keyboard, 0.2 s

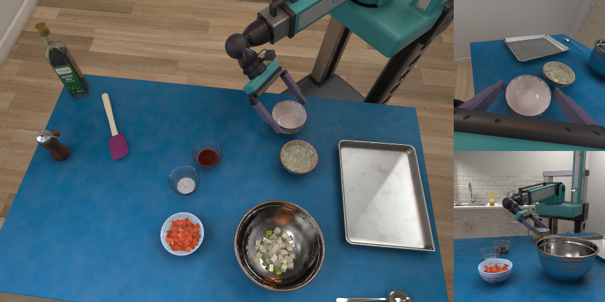R 206 877 588, 64 56 -53, -64 0 -77, 128. Camera 1826, 0 89 46, 100 0 0

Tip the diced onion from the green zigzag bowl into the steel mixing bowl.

> a4 r23
